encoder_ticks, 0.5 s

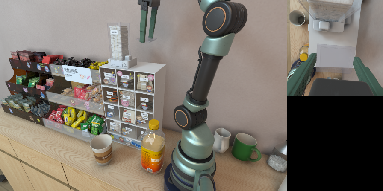R joints 35 -15 73 112 -34, 231 -161 1354, 15 -11 -98, -2 -99 10, 71. Camera 16 375 1389, 35 -83 -43, -92 -39 0
2444,1874,2878,3318,1659,71

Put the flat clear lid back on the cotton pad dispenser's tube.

2378,2002,2546,3424,1702,69
